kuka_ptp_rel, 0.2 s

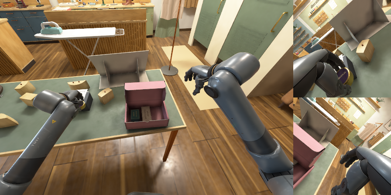R joints 24 40 -14 133 31 -91 32, 550 -182 286, 20 4 -98, 96 21 20, 65, tips 17 6 124, 27 87 125, 6 88 124, -16 88 121. L joints -6 41 0 124 15 -72 38, 528 393 143, 17 6 -98, -94 -29 -18, 46, tips 17 -16 123, 26 -78 125, 6 -80 125, -15 -72 121. Torso joints 669. Base. Head 3 46. Camera 131 4 625, 70 3 -72, 5 -100 0

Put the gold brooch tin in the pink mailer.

R: PTP_REL {A1 -0.01, A2 0.01, A3 0.00, A4 0.06, A5 -0.01, A6 -0.03, A7 0.02}
R: GRIP(64.9)
L: PTP_REL {A1 1.38, A2 -2.44, A3 -6.27, A4 3.85, A5 -6.70, A6 -3.85, A7 4.19}
L: GRIP(31.4)
